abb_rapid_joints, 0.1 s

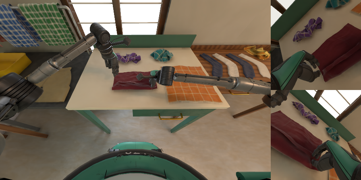R joints 78 48 -93 120 31 -73 82, 484 -105 866, 6 0 -100, 100 0 6, 8, tips 15 36 124, 23 59 125, 6 59 125, -10 40 66, -22 39 59. L joints 69 34 -60 94 59 -97 49, 512 120 930, -42 0 -91, -91 0 42, 12, tips 15 -34 124, 24 -61 126, 6 -60 126, -10 -41 66, -21 -39 60. Torso joints 260. Base. Head 0 48. Camera 123 0 1303, 58 0 -81, 0 -100 0
T_ROB_R: MoveAbsJ [78.1,48.5,-93.1,119.5,30.6,-72.5,82.5], vmax, fine, tool0;
T_ROB_R: g_MoveTo 7.7;
T_ROB_R: Set_thumb [15.2,36.2,124.1];
T_ROB_R: Set_index [23.4,58.7,125.5];
T_ROB_R: Set_middle [6.1,59.0,125.3];
T_ROB_R: Set_ring [-9.9,40.1,65.9];
T_ROB_R: Set_little [-21.6,39.3,59.4];
T_ROB_L: MoveAbsJ [69.3,34.3,-59.6,93.9,58.8,-97.1,49.0], vmax, fine, tool0;
T_ROB_L: g_MoveTo 12.0;
T_ROB_L: Set_thumb [14.8,-33.7,124.2];
T_ROB_L: Set_index [24.1,-60.9,125.8];
T_ROB_L: Set_middle [6.2,-60.5,125.8];
T_ROB_L: Set_ring [-9.6,-40.5,65.8];
T_ROB_L: Set_little [-21.5,-39.4,59.7];
Set_torso [260.1];
Set_base [0.0,0.0,0.0];
Set_head [0.1,48.1];

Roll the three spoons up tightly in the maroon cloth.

T_ROB_R: MoveAbsJ [78.0,48.5,-93.2,119.8,30.4,-72.7,82.7], vmax, fine, tool0;
T_ROB_R: g_MoveTo 15.9;
T_ROB_R: Set_thumb [15.2,29.6,124.2];
T_ROB_R: Set_index [23.4,61.3,125.5];
T_ROB_R: Set_middle [6.1,61.5,125.3];
T_ROB_R: Set_ring [-9.9,40.0,65.9];
T_ROB_R: Set_little [-21.4,39.3,59.5];
T_ROB_L: g_MoveTo 12.6;
T_ROB_L: Set_thumb [14.6,-32.8,124.5];
T_ROB_L: Set_index [24.1,-60.8,125.9];
T_ROB_L: Set_middle [6.2,-60.4,125.9];
T_ROB_L: Set_ring [-9.7,-40.6,65.8];
T_ROB_L: Set_little [-21.3,-39.4,59.8];
Set_base [-0.2,0.0,0.0];
